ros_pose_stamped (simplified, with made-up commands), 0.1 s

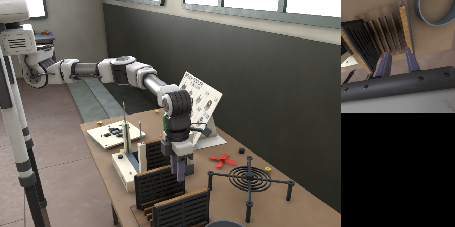R 550 -591 213, 0 0 -100, -3 -100 0, 31. Base. Camera 231 -1260 725, 38 84 -40, 91 -42 -2
pose: {position: {x: 0.5502, y: -0.5906, z: 0.2128}, orientation: {x: -1.000, y: 0.016, z: 0.002, w: 0.002}}
gripper: {position: 0.0312}
base: {forward: 0.0000, left: 0.0000, turn_left: 0.000}

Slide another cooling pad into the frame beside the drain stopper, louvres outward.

pose: {position: {x: 0.5400, y: -0.6191, z: 0.2048}, orientation: {x: -1.000, y: 0.001, z: 0.000, w: -0.001}}
gripper: {position: 0.0362}
base: {forward: 0.0001, left: 0.0000, turn_left: 0.000}
